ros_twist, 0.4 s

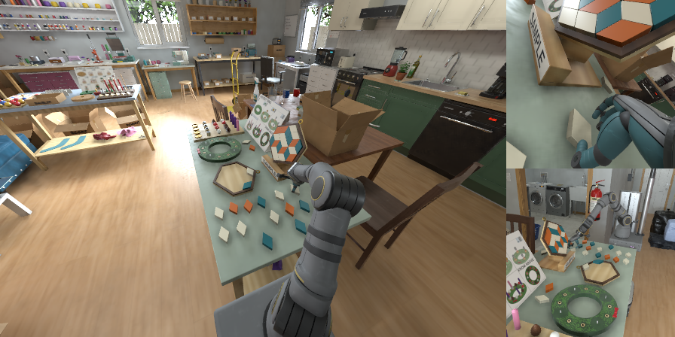R 509 -308 823, 0 1 -100, 56 -83 0, 27, tips 14 12 91, 13 66 92, 5 36 62. Base. Camera 28 134 1450, 72 -30 -63, -38 -93 1

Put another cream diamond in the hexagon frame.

twist: {linear: {x: 0.003, y: 0.004, z: -0.029}, angular: {x: -0.02, y: 0.01, z: 0.02}}
gripper: {position: 0.027}
thumb: {thumb_x: 0.000, thumb_y: 0.000, thumb_z: 0.000}
index: {index_x: 0.000, index_y: 0.000, index_z: 0.000}
middle: {middle_x: 0.000, middle_y: 0.000, middle_z: 0.000}
cmd_vel: {linear: {x: 0.000, y: 0.000}, angular: {z: 0.000}}
